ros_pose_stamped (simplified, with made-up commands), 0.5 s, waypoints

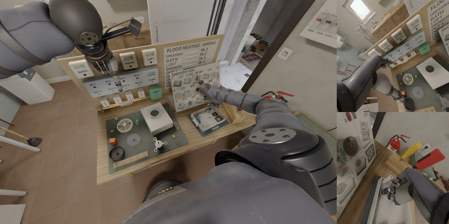R 452 -565 83, -1 -2 -100, -25 -97 2, 9, tips 15 29 124, 15 61 125, 7 45 63, -10 43 56, -22 42 51. L 514 -21 460, 0 0 -100, -100 0 0, 96, tips 15 12 123, 21 -106 124, 4 -106 125, -13 -107 122, -28 -104 102. Base. Head -27 53. Camera 117 -34 714, 54 -28 -79, -45 -89 0
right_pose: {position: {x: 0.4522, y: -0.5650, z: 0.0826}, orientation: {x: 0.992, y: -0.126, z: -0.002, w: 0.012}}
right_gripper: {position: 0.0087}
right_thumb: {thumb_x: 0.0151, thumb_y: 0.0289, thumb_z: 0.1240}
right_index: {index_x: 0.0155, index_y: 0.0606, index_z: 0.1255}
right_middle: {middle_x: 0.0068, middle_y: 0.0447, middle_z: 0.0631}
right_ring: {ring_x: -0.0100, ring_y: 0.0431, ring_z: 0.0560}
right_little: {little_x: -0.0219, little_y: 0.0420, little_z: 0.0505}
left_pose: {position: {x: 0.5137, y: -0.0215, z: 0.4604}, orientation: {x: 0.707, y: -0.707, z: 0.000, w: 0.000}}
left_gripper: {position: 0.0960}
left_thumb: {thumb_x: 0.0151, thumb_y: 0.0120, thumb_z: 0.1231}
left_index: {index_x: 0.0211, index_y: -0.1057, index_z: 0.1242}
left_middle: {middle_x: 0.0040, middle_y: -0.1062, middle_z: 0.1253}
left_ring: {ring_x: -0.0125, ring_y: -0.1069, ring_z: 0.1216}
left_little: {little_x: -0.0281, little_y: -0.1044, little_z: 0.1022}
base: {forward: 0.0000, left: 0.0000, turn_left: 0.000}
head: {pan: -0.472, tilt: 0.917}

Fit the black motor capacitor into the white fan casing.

right_pose: {position: {x: 0.4514, y: -0.5652, z: 0.0662}, orientation: {x: 0.992, y: -0.126, z: -0.004, w: 0.014}}
right_gripper: {position: 0.0000}
right_thumb: {thumb_x: 0.0153, thumb_y: 0.0417, thumb_z: 0.1209}
right_index: {index_x: 0.0174, index_y: 0.0492, index_z: 0.1216}
right_middle: {middle_x: 0.0068, middle_y: 0.0447, middle_z: 0.0630}
right_ring: {ring_x: -0.0102, ring_y: 0.0425, ring_z: 0.0557}
right_little: {little_x: -0.0216, little_y: 0.0420, little_z: 0.0505}
